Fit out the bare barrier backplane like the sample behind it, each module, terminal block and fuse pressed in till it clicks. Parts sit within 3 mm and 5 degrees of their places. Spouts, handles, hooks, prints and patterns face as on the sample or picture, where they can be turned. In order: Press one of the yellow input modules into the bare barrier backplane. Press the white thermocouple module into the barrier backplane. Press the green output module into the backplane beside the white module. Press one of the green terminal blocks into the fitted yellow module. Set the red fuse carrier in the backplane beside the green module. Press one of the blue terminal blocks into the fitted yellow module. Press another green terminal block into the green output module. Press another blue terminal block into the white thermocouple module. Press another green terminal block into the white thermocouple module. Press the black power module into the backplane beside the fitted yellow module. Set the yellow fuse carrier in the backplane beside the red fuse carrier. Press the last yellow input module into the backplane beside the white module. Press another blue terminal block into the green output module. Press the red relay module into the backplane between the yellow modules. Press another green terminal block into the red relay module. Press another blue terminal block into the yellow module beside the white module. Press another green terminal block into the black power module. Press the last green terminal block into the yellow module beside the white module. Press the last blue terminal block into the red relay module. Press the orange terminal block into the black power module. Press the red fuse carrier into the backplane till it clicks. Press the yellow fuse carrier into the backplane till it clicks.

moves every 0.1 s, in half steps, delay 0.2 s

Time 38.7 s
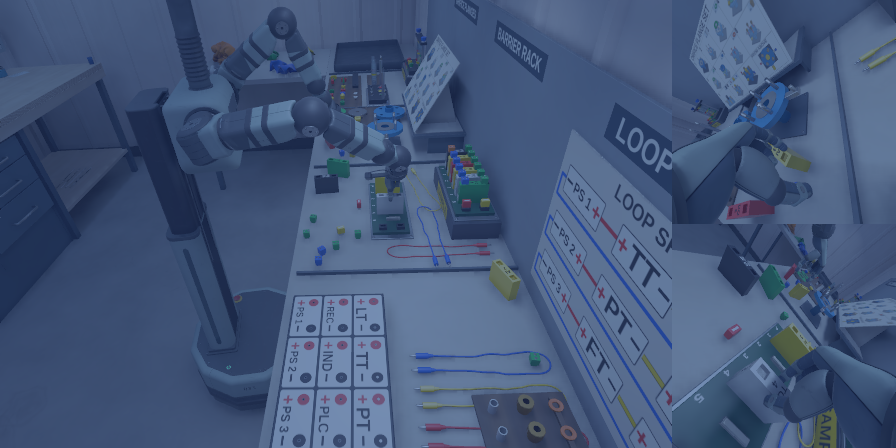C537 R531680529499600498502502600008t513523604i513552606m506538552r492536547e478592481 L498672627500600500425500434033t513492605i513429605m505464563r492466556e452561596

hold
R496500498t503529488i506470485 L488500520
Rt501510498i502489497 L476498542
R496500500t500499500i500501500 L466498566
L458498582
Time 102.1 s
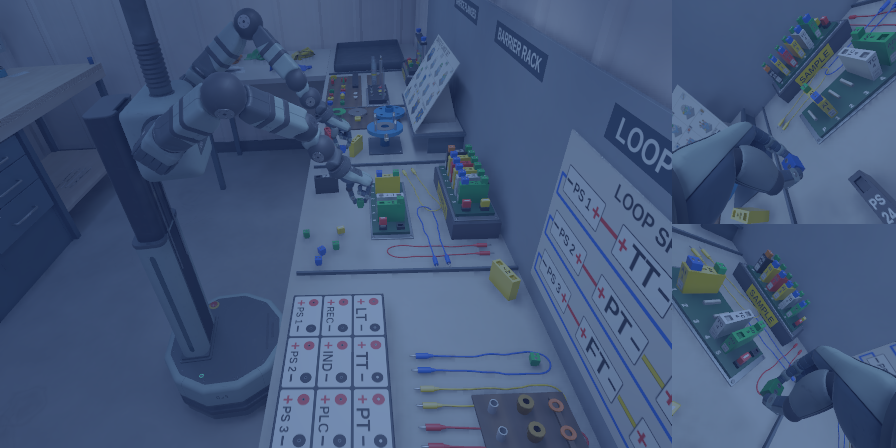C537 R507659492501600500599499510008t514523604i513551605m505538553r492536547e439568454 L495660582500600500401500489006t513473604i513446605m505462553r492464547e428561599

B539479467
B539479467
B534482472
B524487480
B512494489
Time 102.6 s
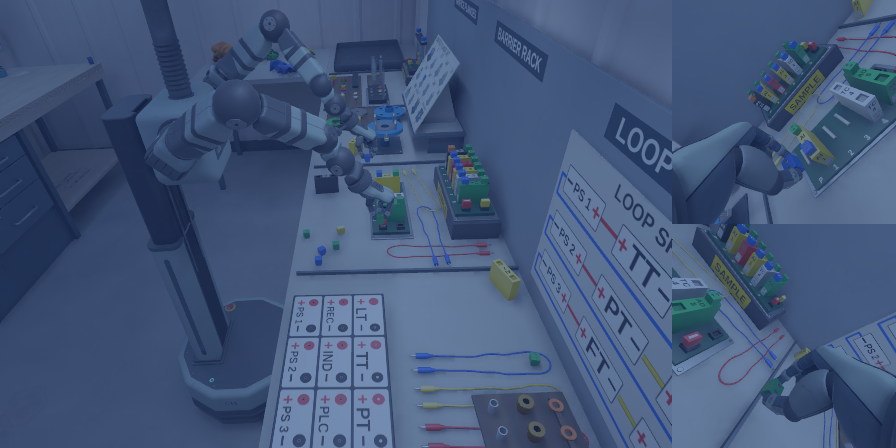C537 R523661468500600500600500500008t514523604i513551605m505538553r492536547e449568438 L521661558499600501400499500006t512473604i513446605m505462553r492464547e455561582

hold
hold
hold
hold
Rt500515496
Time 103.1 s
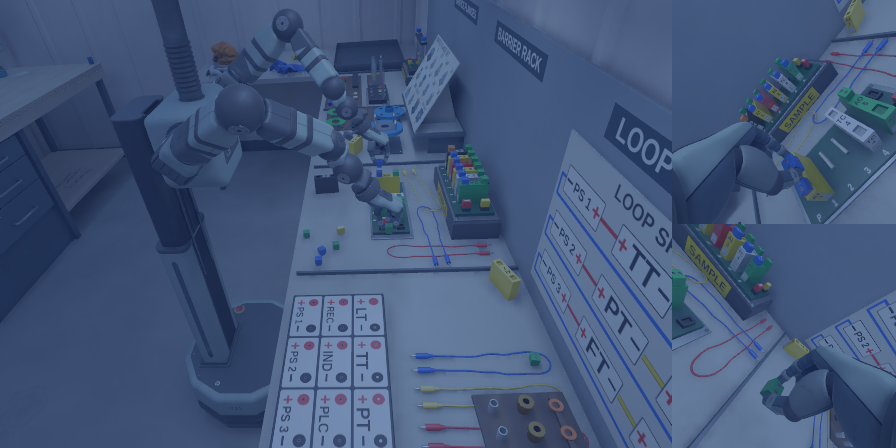C537 R524659462501600500600499497008t514523604i513551605m505538553r492536547e450567435 L524659553500600500400500503006t512473604i513446605m505462553r492464547e458560580

hold
hold
hold
hold
L498504484
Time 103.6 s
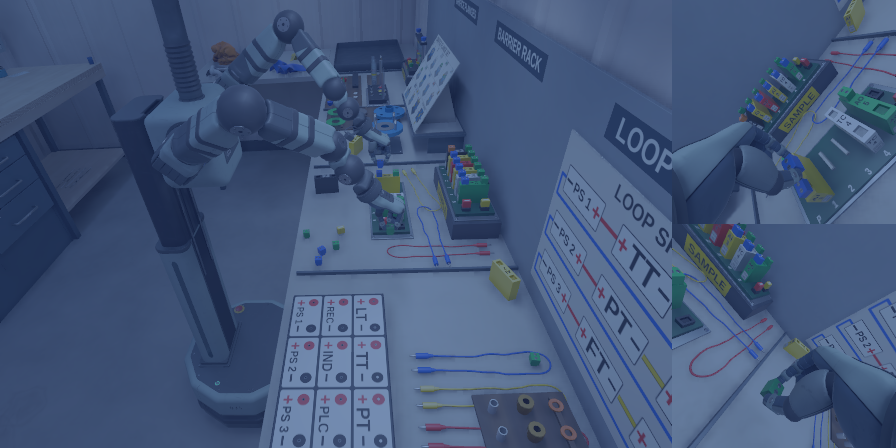C537 R524660462500600500600500497008t514524604i513551605m505538553r492536547e451568435 L525660552500600501400500503006t512473604i513446605m505462553r492464547e459561579

L498512460498500498500
L498518438
L496522426500498496500
L496526422498498496500
L496530428498500496500
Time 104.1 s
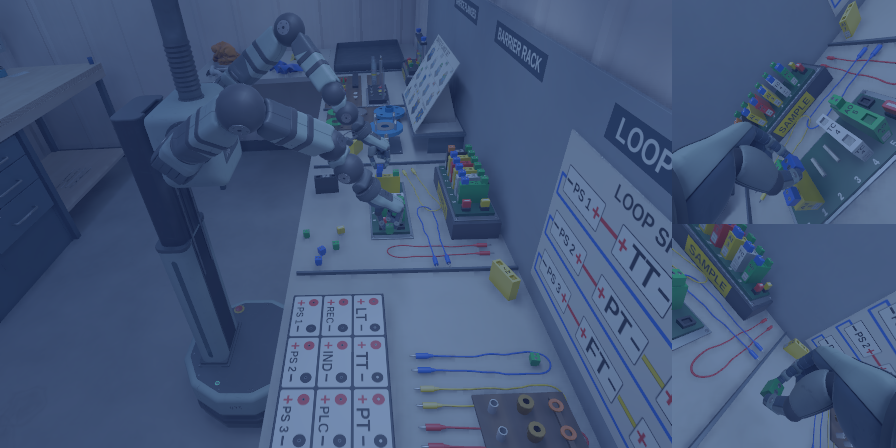C537 R524660462500600500600500497008t514524604i513551605m505538553r492536547e451568435 L525663543501600500400501502006t512473604i513446605m505462553r492464547e461564570

L496532452
L496530476
L498516494
hold
hold
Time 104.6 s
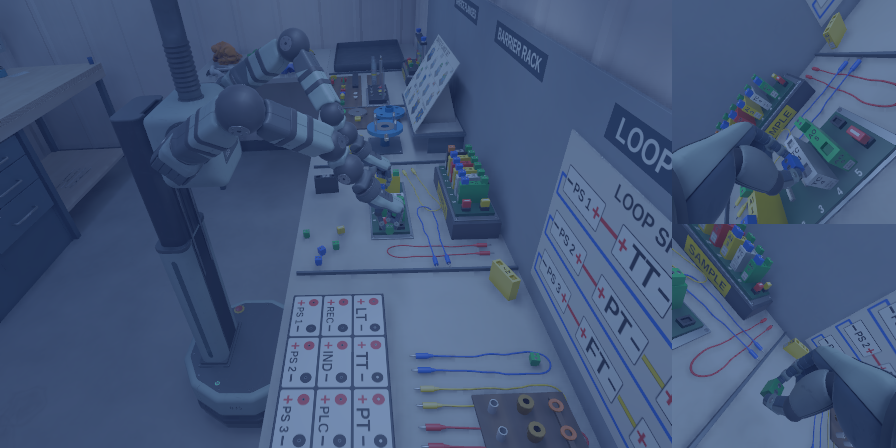C537 R524660462500600500600500497008t514524604i513551605m505538553r492536547e451568435 L524671529503600499400503502006t512473604i513446605m505462553r492464547e464571561

hold
L496502502498498498500t502486496
L496506504496498498500
L496510504
L498510504
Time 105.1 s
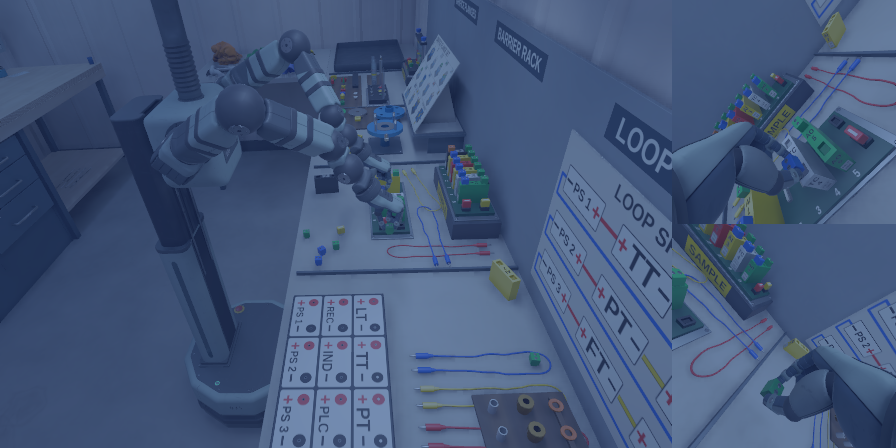C537 R524660462500600500600500497008t514524604i513551605m505538553r492536547e451568435 L524671529504600498400504501007t512473604i513446605m505462553r492464547e464571561

L498508502
hold
hold
hold
L496504502498500502500t503477491i504523490m500500501r500500501
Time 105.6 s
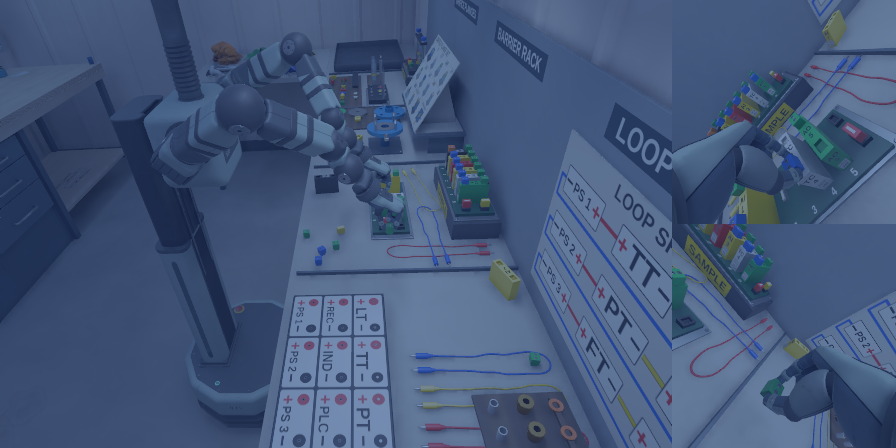C537 R524660462500600500600500497008t514524604i513551605m505538553r492536547e451568435 L524673529504600498400504501007t512473604i513446605m505462553r492464547e465573561

L496512502498500504500t505466482i507533481
L494518502t506464481i507535480
L492522502500500502500
L492528504502500504500m500500499r500500499
L490532504t506465481
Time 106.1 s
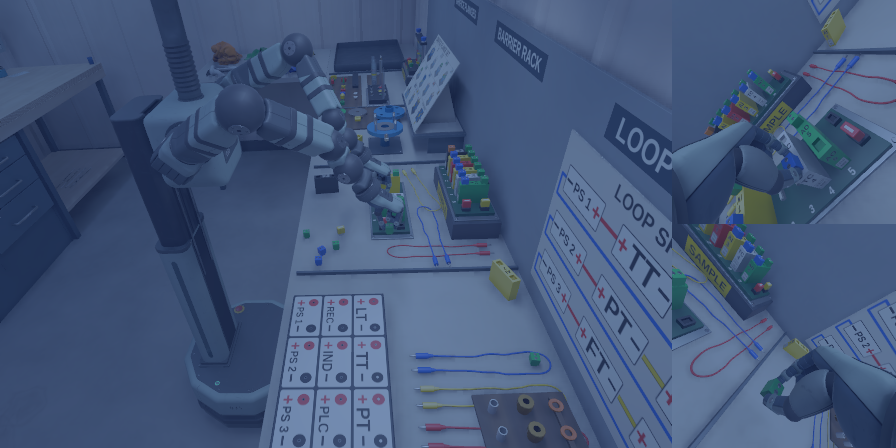C537 R524660462500600500600500497008t514524604i513551605m505538553r492536547e451568435 L524675529503600497400503501005t512472604i514447605m505462554r492464548e466573561

L490532506502500506500t505465480i507534481
L490528504
L492520504500500504500
L494510504502500502500
L496502502502500500500
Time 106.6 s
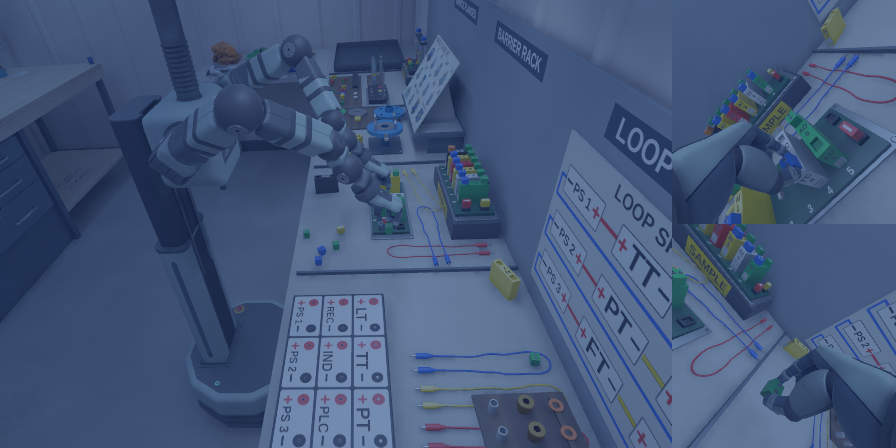C537 R524660462501600500600499497008t514524604i513551605m505538553r492536547e451568435 L524675529503600497400503500005t512471604i513446605m505462553r492464547e466574561

L498496502
L498496502
hold
hold
hold
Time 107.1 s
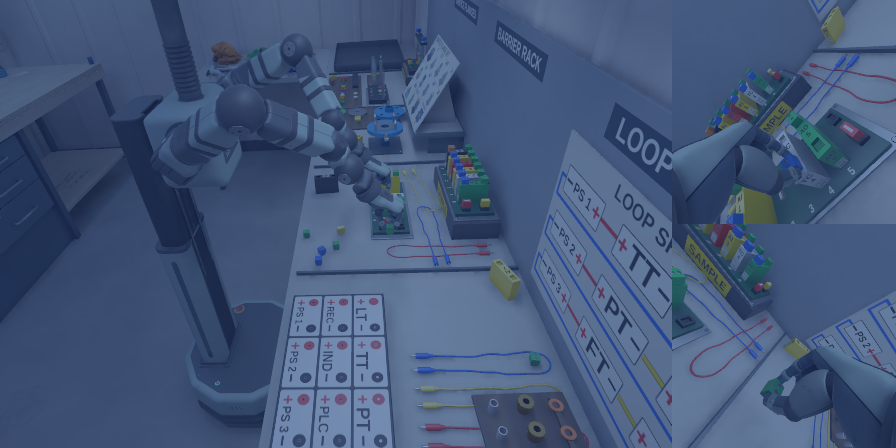C537 R524660462500600500600500497008t514524604i513551605m505538553r492536547e451568435 L524675529502600498400502500005t512472604i513446605m505462553r492464547e465573561

R502500524 L498498502t504472487i505527487
R506502544 L498500502t501490497i501510497
R504502536 Lt500501500i501500500
R500500514 Li500499500
hold
L498498500t500500499i500499500
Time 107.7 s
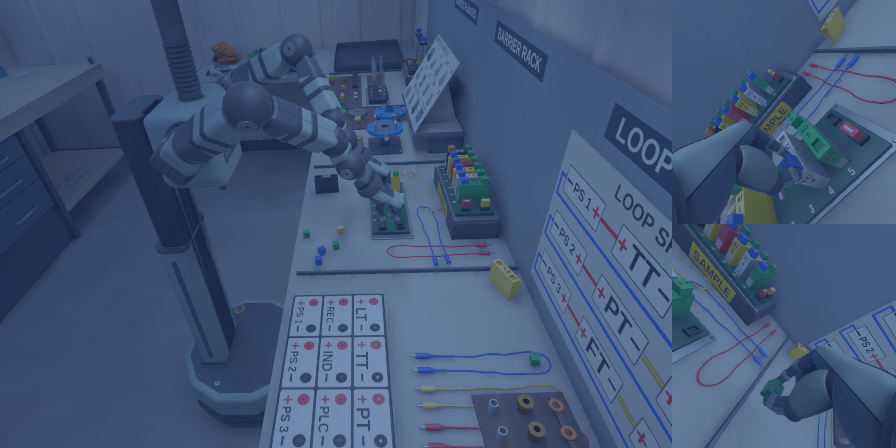C537 R525660468500600500600500497008t514524604i513551605m505538553r492536547e453568439 L524675529503600498400503500008t512474604i513445605m505462553r492464547e466573560

L498484502t500502500i500498500
L496468504500502500500t500508500i500493500m500501503r500501502
L490466510500508500500t501514500i500490500m500500505r500502505
L482476518500514500500t501514500i500488500m500500506r500502507
L476484526500522500500t501512500i500489500m500500505r500501505
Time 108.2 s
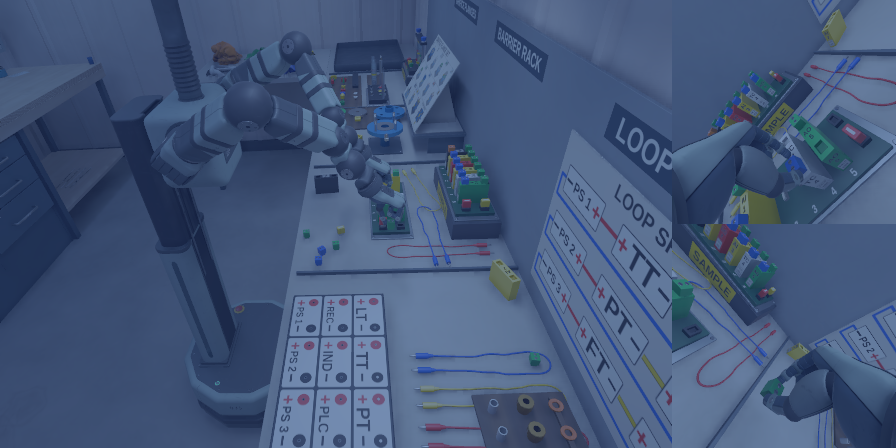C537 R526660467500600500600500497008t514524604i513551605m505538553r492536547e453568439 L524671529502600498400503502015t512479604i513439605m505463554r492465548e464569562

L468488532500528500500m500500504r500500504
L464492538500532500500i500497500m500501503
R498498510 L462496540500536500500i500501500
R506502544500498500500 L460500538500536500500
R514504584 L460502538500536500500m500500501
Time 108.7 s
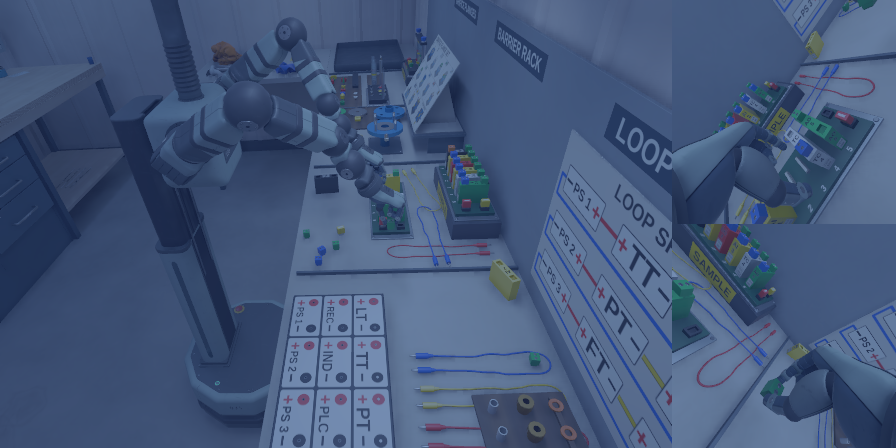C537 R526660468500600500600500497008t514524604i513551605m505538553r492536547e454568439 L516667537502600498403502526035t513493604i513427605m505463561r492466555e461563576

R518506606500498500500 L462502540500536502500
R520506610 L462502542500536502500
R520508610500498498500 L460500540502536500500
R518506610 L458500536502538500500
R518506608500498500500 L458500534500538500500
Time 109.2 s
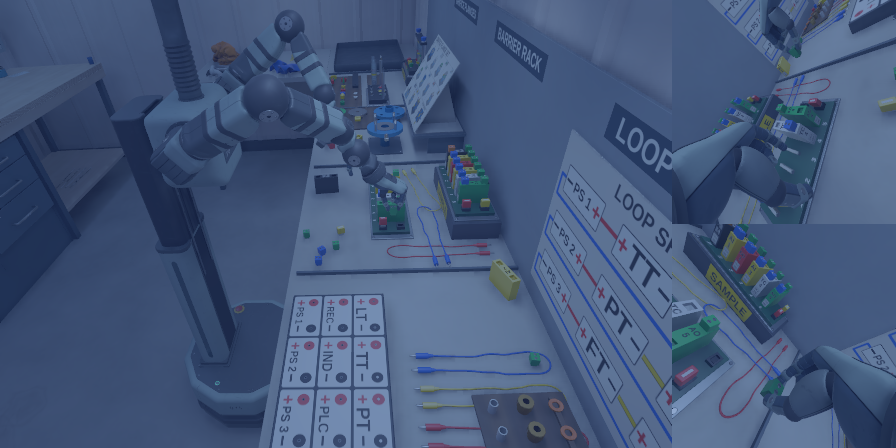C537 R531662491500600500600500498008t514524604i513551605m505538553r492536547e462571460 L506668547500600497417502556034t513493604i513428605m505464562r492466555e458562592

R518506606 L460502536500536500500e484510556
R518508602500498500500 L460502538502536500500
R516510594502498498500 L460500536502538500500
R512514570 L460500534500538500500
R506518542 L460502534502536500500
